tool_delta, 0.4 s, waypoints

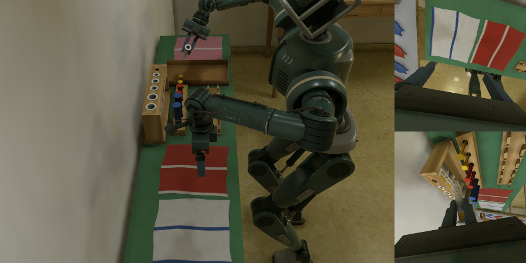R -85 955 1480, -44 69 -57, 89 40 -21, 16. L -23 893 817, 0 100 0, 3 0 100, 110. Base. Camera 1195, -3 69 72, 100 4 0

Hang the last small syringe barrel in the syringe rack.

R494445522514484552495 L500500500
